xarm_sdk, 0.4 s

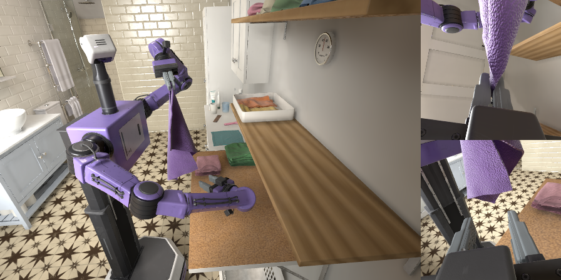R 472 -97 1055, -75 64 -18, 65 76 0, 46. L 335 0 1442, 39 -72 -57, 89 45 5, 7. Base. Camera 597 -817 1647, -12 87 -47, 99 12 -3
right.set_servo_cartesian([471.7, -96.9, 1054.7, -179.4, -79.7, 138.9])
right.set_gripper_position(412)
left.set_servo_cartesian([334.8, 0.3, 1441.5, 175.4, 55.2, 113.0])
left.set_gripper_position(61)
base.move(0.0, 0.0, 0.0)

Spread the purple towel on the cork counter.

right.set_servo_cartesian([460.4, -76.1, 1056.1, -179.1, -79.7, 143.2])
left.set_servo_cartesian([323.3, 4.5, 1442.4, 175.5, 55.2, 113.0])
left.set_gripper_position(39)
base.move(0.1, 0.0, 0.0)
